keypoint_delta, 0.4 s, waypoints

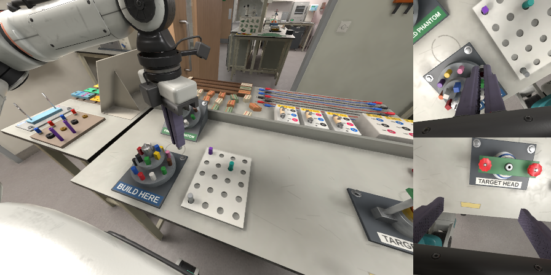R 399 178 48, 0 100 0, 93 0 -36, 128. L -75 253 260, 1 100 0, 70 0 -71, 7. Base. Head 21 43. Camera 381, 0 68 73, 100 0 0

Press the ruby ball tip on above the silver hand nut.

R500500500500500500500500500 L424472497496501503502501497 B500500500
